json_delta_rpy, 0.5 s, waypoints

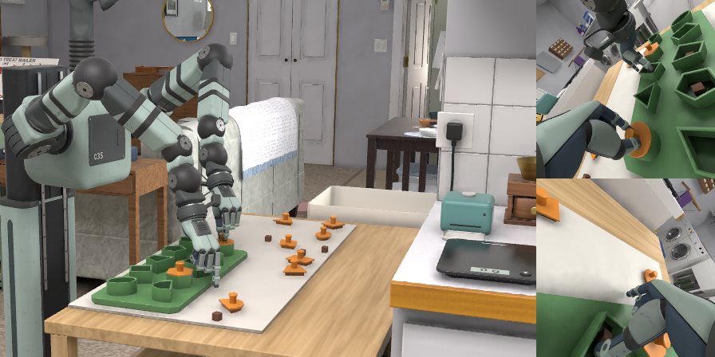R 565 -227 795, -16 8 -98, 87 -46 -17, 57, tips 14 -7 103, 13 88 104, 5 36 62, -8 33 55. L 498 -38 826, 1 -7 -100, -83 55 -5, 3, tips 13 -28 105, 14 -49 105, 6 -38 53, -9 -36 47. Base. Camera 1435 -1622 1305, -45 87 -18, 89 46 2

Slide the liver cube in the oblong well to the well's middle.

{"right": {"position": {"x": -6.6, "y": 1.6, "z": 1.2}, "rotation": {"roll": -0.1, "pitch": -0.1, "yaw": 0.0}, "grip": 0.69, "thumb": {"thumb_x": 1.0, "thumb_y": 1.0, "thumb_z": 0.0}, "index": {"index_x": 0.1, "index_y": 1.3, "index_z": -0.9}, "middle": {"middle_x": 0.5, "middle_y": 0.2, "middle_z": -0.6}, "ring": {"ring_x": 0.0, "ring_y": 0.0, "ring_z": -0.6}}, "left": {"position": {"x": 0.1, "y": -0.1, "z": -0.1}, "grip": 0.00, "thumb": {"thumb_x": 0.8, "thumb_y": -11.0, "thumb_z": -3.1}, "index": {"index_x": 1.4, "index_y": 10.7, "index_z": -3.8}, "middle": {"middle_x": 0.0, "middle_y": 0.0, "middle_z": -0.1}, "ring": {"ring_x": 0.0, "ring_y": 0.0, "ring_z": -0.1}}, "base": {"forward": 0.1, "left": -0.1, "turn_left": 0.0}}
